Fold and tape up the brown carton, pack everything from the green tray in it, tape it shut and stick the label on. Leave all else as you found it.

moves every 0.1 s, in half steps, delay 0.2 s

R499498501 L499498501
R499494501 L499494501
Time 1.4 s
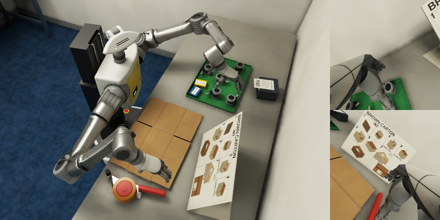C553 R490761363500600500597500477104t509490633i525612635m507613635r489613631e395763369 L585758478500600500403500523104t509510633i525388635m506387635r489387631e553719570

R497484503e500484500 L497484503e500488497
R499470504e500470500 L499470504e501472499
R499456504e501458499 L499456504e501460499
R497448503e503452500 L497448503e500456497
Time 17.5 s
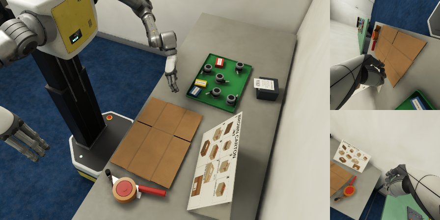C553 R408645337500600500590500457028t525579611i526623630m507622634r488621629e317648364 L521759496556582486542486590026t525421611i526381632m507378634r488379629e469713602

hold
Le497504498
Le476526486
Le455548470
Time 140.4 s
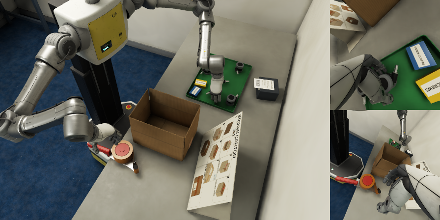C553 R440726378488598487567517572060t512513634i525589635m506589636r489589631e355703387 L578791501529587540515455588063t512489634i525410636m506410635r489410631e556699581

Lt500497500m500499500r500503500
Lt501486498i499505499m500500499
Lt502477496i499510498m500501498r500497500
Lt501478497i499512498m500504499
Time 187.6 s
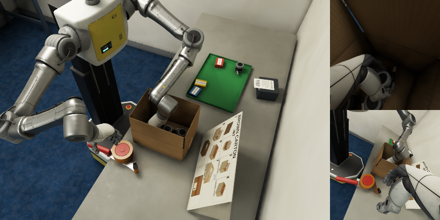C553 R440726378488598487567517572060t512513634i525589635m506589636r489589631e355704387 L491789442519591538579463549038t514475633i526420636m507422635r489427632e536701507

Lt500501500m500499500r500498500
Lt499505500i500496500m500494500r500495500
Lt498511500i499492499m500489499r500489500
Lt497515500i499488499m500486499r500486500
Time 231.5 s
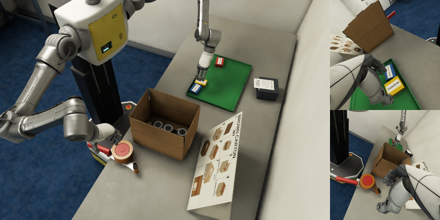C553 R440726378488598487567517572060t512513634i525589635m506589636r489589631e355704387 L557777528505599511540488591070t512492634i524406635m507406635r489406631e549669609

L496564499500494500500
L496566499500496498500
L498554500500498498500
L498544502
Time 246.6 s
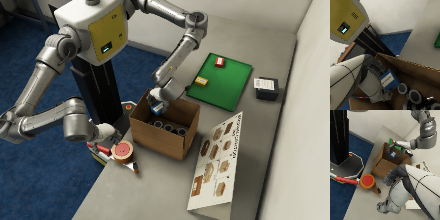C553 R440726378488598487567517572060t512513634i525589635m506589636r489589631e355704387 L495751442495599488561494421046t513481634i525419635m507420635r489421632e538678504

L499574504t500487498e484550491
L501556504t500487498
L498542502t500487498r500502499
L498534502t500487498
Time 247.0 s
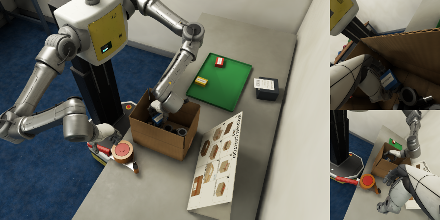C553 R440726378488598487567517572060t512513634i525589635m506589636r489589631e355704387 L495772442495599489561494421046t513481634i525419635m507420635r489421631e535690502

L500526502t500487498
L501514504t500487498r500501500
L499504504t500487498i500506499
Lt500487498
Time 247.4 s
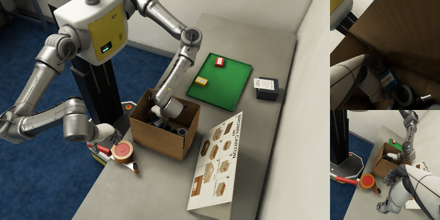C553 R440726378488598487567517572060t512513634i525589635m506589636r489589631e355704387 L495780442496599488561493421046t513481634i525419635m507420635r489421631e533696502

Lt500487498
Lt500487498
Lt500487498
L500496502t500487498
Lt500487498
L501496504t500487498m499505499
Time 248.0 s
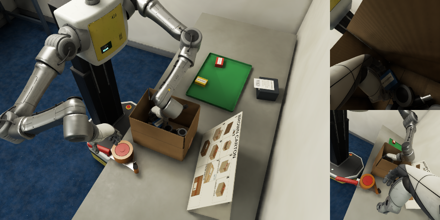C553 R440726378488598487567517572060t512513634i525589635m506589636r489589631e355704387 L495781442496599488561493421046t513481634i525419635m507420635r489420631e533697502

Lt500487498
Lt500487498
L498498502t500487498
Lt500493500i500503500m500502500r500501500
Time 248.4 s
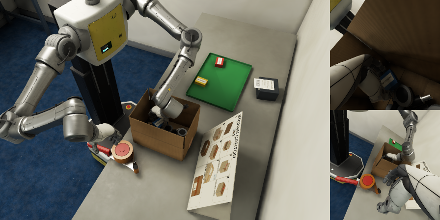C553 R440726378488598487567517572060t512513634i525589635m506589636r489589631e355704387 L495781442496599488561493421046t513481634i525419635m506420635r489420631e533697502

Lt500499500i500501500m501500500r500500501
L498494502t500501500i500499500m500499500r500499500
L499492504
L501478504t500500499i500499500m499499500r500499499
L500452502t500501500i500499500m500499500r500498500e505468495
L500424502t499504500i500495500m500495500r500495500
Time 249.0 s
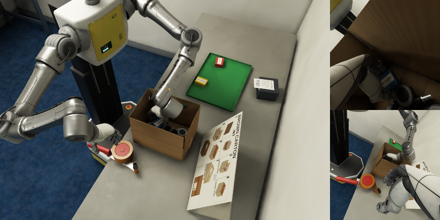C553 R440726378488598487567517572060t512513634i525589635m506589636r489589631e355704387 L495780442496599488561493421049t513483634i525418635m506418635r489419631e533696502

L501398504t499507500i500492500m500491500r500490500
L499382504t499508500i500491500m500490500r500489500e513432502
L501372504t499505500e511424504
L513372512e515426511
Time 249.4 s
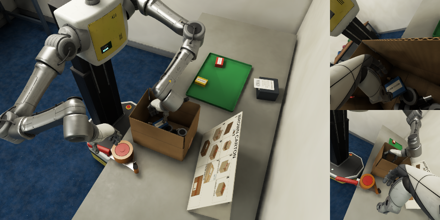C553 R440726378488598487567517572060t512513634i525589635m506589636r489589631e355704387 L495765442496599488561493421058t512487634i525412636m506413635r489413631e537686503

L534382526e522432530
L559408549e535446552
L578440574502498500500e546462576
L588468593502492500500e551478594
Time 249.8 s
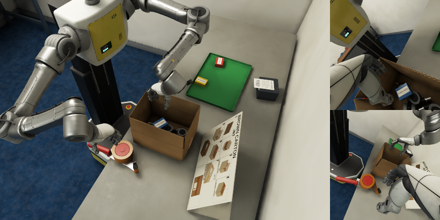C553 R440726378488598487567517572060t512513634i525589635m506589636r489589631e355704387 L497741444496599487561492421069t512492634i525407636m506407635r489406631e541669508

L589484600502486498500e549486604
L588494605502482498500e545494611
L586500605503478495500e535492615
L585506607503476493500e527494613
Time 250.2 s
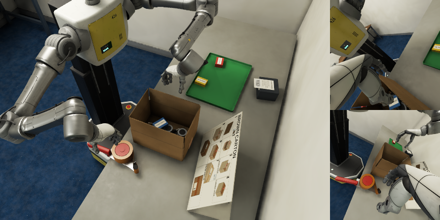C553 R441726378488598487567517572060t512513634i525589635m506589636r489589631e355704387 L517729462498599487565492425069t512492634i525407636m506406635r489406631e552663529

L582508606503474493500e519498615
L581510608503472495500e511496614
L579514609503472495500e502492610
L579516607503472493500
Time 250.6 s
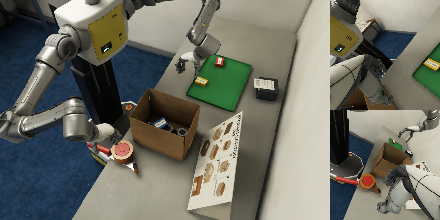C553 R440726378488598487567517572060t512513634i525589635m506589636r489589631e355704387 L535730485504599488577489437069t512492634i525407636m506406635r489406631e559661556

L578516605503472493500
L576520605503474493500
L575522607501474494500e481500587
L575526607501476494500e477498580
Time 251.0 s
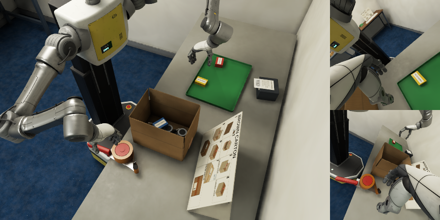C553 R440726378488598487567517572060t512513634i525589635m506589636r489589631e355704387 L553734508510599491588487455069t512492634i525407636m506406635r489406631e558660580

L573528608503478493500e477504570
L570534606503480493500e479504557
L570540604501484496500
L566548605501490496500
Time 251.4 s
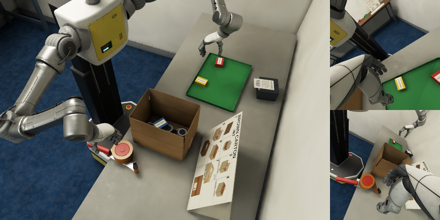C553 R440726378488598487567517572060t512513634i525589635m506589636r489589631e355704387 L568739528515599493594484470069t512492634i525407636m506406635r489406631e553660599

L561556602
L554566597
L547580591e501532506
L538596576e511544492
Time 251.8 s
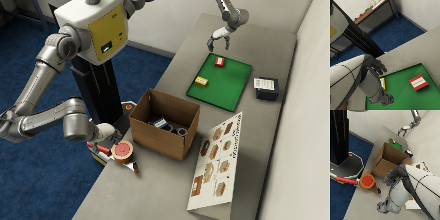C553 R440726378488598487567517572060t512513634i525589635m506589636r489589631e355704387 L585750554518598496596481480069t512492634i525407636m506406635r489406631e549663609

L525610554e513556483
L513592532e515552481
L502546512e507524486
Le503504493
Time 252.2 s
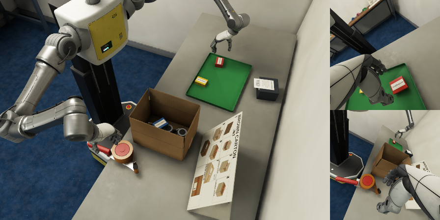C553 R440726378488598487567517572060t512513634i525589635m506589636r489589631e355704387 L593771571518598496596482480069t512492634i525407636m506406635r489406631e549672609

hold
hold
hold
hold
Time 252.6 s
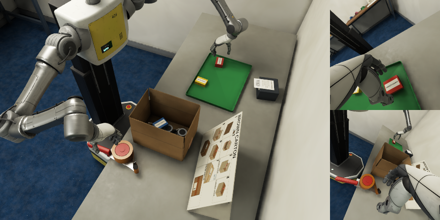C553 R441726378488598487567518572060t512513634i525589635m506589636r489589631e355704387 L594777573519598496596481479069t512492634i525407636m506406635r489406631e550675608

L500500498
hold
L498498498
hold
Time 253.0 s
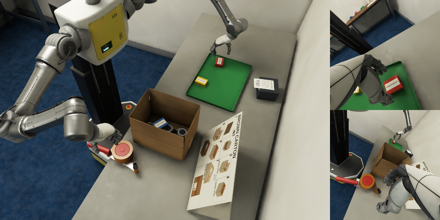C553 R441726378488598487567518572060t512513634i525589635m506589636r489589631e355704387 L594777573519598496596481479069t512492634i525407636m506406635r489406631e550675608

hold
L498532500500508500500
L498564500500514500500
L498568500500510500500
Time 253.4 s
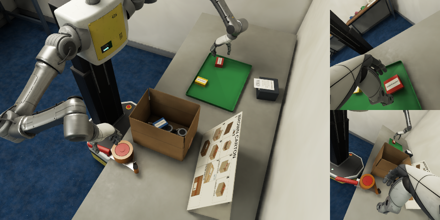C553 R440726378488598487567518572060t512513634i525589635m506589636r489589631e355704387 L594777572519598496596481479069t512492634i525407636m506406635r489406631e550675608

L498554500
L498542500
L496532501
L496516501
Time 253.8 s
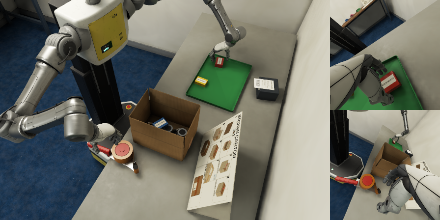C553 R441726378488598487567518572060t512513634i525589635m506589636r489589631e355704387 L594790572518598495594481473069t512492634i525407636m506406635r489406631e552684604

hold
hold
hold
Li499499500
hold
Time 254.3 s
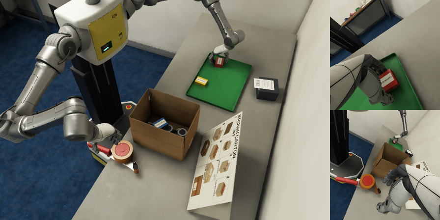C553 R440726378488598487567518572060t512513634i525589635m506589636r489589631e355704387 L594795572518598495594481473069t512492634i525407635m506406635r489406631e552687602

L498498502
Li500499500
hold
Li501500500
hold
Lt501496500i500503500m500503500r500504500
Lt501493500i500506500m500507500r500507500
Lt502491500i500509500m500510500r500510500
Lt502490500i500510500m500511500r500510500
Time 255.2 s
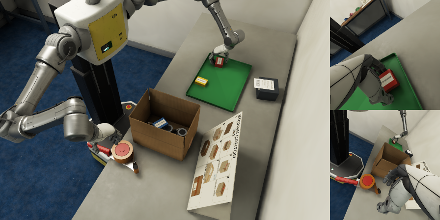C553 R440726378488598487567518572060t512513634i525589635m506589636r489589631e355704387 L594795572518598495594481473066t512490634i525408636m506408635r489408631e552687603

Lt501491500i500510500m500505500r500505500
Lt500502500i500505500m501500500r500505500
Lt500498500i500501500m500501500r500504500
Lt500492499i499502499m500503499
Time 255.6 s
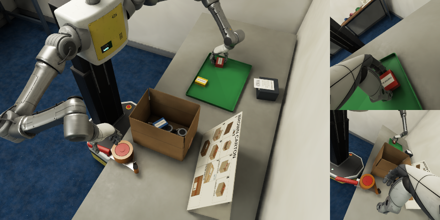C553 R440726378488598487567518572060t512513634i525589635m506589636r489589631e355704387 L594795572518598495594481473049t513482634i525418636m506417636r489418631e552687603

Lt501485498i499505499m500504499r500501500
Lt501486498
L498486502t501486498i500507499m500505499
L498464502t501487498i500508499
